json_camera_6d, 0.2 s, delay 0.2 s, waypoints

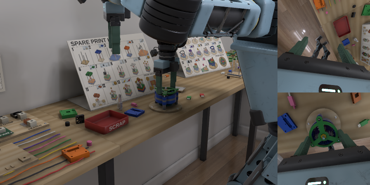R 111 -17 1201, 0 95 31, 66 -23 72, 82. L -69 -129 832, 0 95 30, -18 -30 94, 91. Base. Camera 429, 0 -95 -30
{"right": {"position": [0.111, -0.017, 1.201], "rotation": [-0.753, -0.200, 0.627, 0.658, -0.233, 0.716], "gripper": 0.082}, "left": {"position": [-0.069, -0.129, 0.832], "rotation": [-0.984, 0.053, -0.171, -0.179, -0.300, 0.937], "gripper": 0.091}, "base": [0.000, 0.000, 0.000]}

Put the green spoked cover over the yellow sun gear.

{"right": {"position": [0.111, -0.007, 1.204], "rotation": [-0.746, -0.202, 0.634, 0.666, -0.232, 0.709], "gripper": 0.073}, "left": {"position": [-0.068, -0.128, 0.832], "rotation": [-0.984, 0.053, -0.171, -0.179, -0.300, 0.937], "gripper": 0.091}, "base": [0.000, 0.000, 0.000]}
